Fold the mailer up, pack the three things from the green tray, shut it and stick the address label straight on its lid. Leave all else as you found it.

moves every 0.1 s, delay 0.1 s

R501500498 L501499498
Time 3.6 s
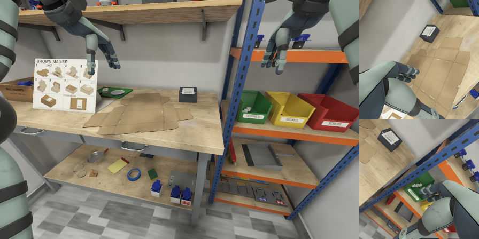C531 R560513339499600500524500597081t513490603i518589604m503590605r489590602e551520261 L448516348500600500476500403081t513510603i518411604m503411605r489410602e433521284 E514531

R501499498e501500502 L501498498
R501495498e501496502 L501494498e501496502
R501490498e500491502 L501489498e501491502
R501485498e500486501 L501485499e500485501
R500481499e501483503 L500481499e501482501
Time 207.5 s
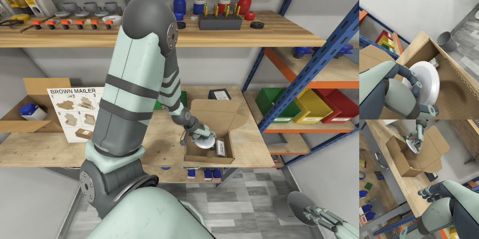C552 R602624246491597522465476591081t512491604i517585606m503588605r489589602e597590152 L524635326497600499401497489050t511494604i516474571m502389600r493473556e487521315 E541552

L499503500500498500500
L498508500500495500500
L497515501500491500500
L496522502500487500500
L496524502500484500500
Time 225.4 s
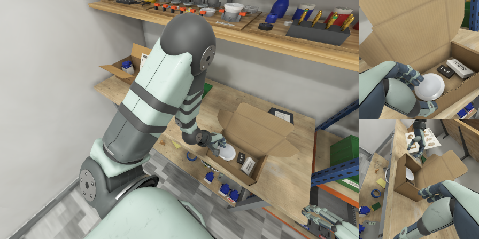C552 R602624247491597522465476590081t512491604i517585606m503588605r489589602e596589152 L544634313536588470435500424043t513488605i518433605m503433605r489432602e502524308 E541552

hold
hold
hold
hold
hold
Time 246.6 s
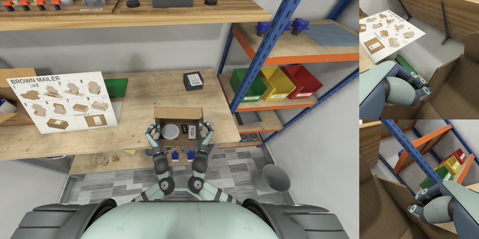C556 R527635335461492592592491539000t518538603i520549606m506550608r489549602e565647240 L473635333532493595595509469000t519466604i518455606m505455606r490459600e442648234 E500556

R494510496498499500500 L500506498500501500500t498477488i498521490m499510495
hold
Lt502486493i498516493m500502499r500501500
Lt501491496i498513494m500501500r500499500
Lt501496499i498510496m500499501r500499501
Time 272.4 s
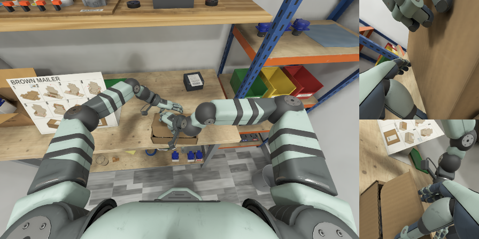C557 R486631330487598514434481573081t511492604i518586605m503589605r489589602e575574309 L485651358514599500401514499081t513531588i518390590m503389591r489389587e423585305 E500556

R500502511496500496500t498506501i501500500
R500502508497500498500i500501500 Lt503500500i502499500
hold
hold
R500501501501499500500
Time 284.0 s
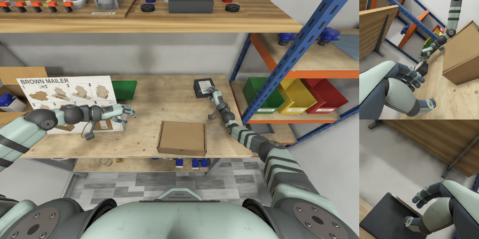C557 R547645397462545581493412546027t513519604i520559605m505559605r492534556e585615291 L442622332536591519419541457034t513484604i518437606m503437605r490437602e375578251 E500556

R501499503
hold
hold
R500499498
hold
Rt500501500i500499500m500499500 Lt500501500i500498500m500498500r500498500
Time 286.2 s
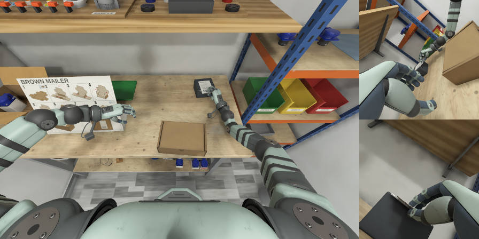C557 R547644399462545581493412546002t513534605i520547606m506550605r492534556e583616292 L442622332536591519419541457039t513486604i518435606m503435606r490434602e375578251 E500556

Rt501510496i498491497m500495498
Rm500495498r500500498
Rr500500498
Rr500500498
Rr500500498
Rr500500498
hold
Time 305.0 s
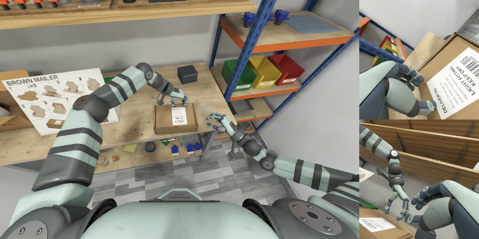C557 R535623331423546545483418554017t512524605i520554605m505555605r492534555e622594257 L498637365502600500403502477039t512486604i518435605m504434605r490434602e433577309 E500556

L498499498
hold
L498499499
hold
hold
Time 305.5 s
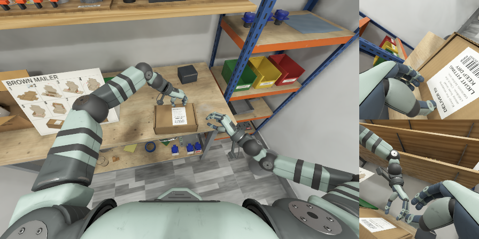C557 R535623331423546545483418554017t512524605i520554605m505555605r492534555e622594257 L498637365502600500403502477039t512486604i518435605m504434605r490434602e433577309 E500556

Rt500498500i500502500m500501500 L491497492501499499500t500502500i500498500m500499500r500498500
Rt500495500i500505500m500505500 L480493484501497497500t500506500i500495500m500495500r500495500
Rt500492500i500508500m500508500 L466488475502495494500t500509500i500491500m500492500r500491500
Rt500490500i500510500m500510500 L456485468502494493500t500511500i500490500m500490500r500490500e437514470
Rt500489500i500511500m500511500 L451484464502493493500t501511500i500489500m500489500r500489500
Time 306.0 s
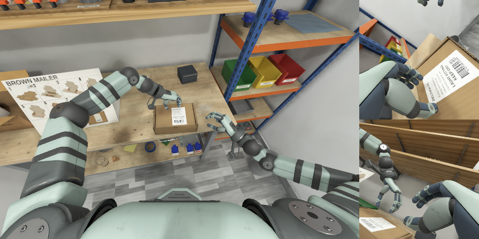C557 R535623331423546545483418554030t512519605i520561605m505561605r492534555e622594257 L487633357508600503405508471052t512493604i518428605m504428605r490428602e417580304 E500556

Rt500488500i500511500m500511500 L452483463503493493500t501511500i500489500m500489500r500490500
Rt500488500i500511500m500511500 L453483463503493492500t500511499i500492500m500489500r500492500
Rt500488500i500511500m500511500 L453484463502493492500t500509499i500492499m500491500r500491500
Rt500489500i500511500m500511500 L453484463502493493500
Rt500489499i500511500m500511500 L455485466502494493500
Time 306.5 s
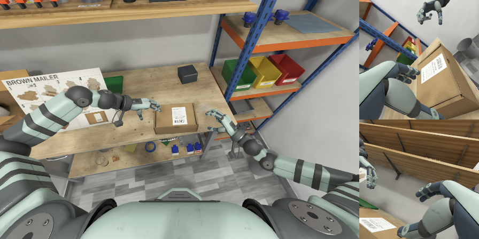C557 R535623331423546545483418554065t512501605i520578606m505578606r492534555e623594257 L462624338521597511412523459081t513509604i518413605m504412605r489412602e386582278 E500556

Rt501491498i500508499m500510500 L465489474502495494500
Ri500505499 L477492482501496497500
L490496491
L498499498500500499500
Rt500499500
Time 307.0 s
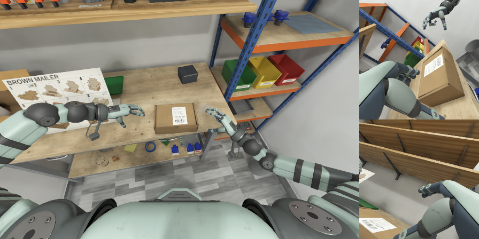C556 R535623332423546545483418554081t513490603i520589604m505590606r492534555e623594258 L449619328527595515417531453081t513511603i518413605m504411605r489410602e376577255 E500556

hold
hold
hold
hold
R501499498
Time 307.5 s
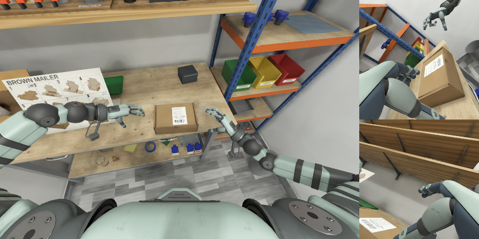C557 R535623331423546545483418554081t513489603i520589604m505590606r492534555e623594258 L449619328527595515417531454081t513511603i518413605m504411605r489410602e376577254 E500556

hold
hold
hold
hold
hold
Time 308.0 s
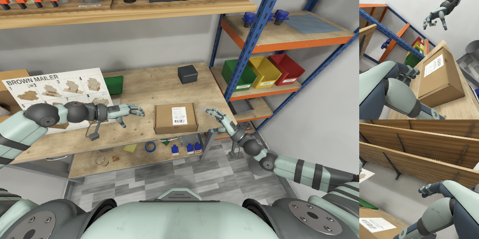C557 R536623331423546545483418554081t513489603i520589604m505590606r492534555e623594257 L449619328527595515417531454081t513511603i518413605m504411605r489410602e376577254 E500556

R500500499
hold
hold
hold
hold
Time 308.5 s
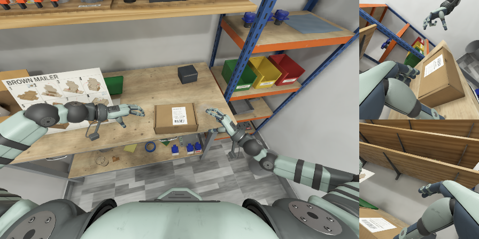C557 R536623331423546545483418554081t513489603i520589604m505590606r492534555e623594257 L449619328527595515417531454081t513511603i518413605m504411605r489410602e376577254 E500556

done
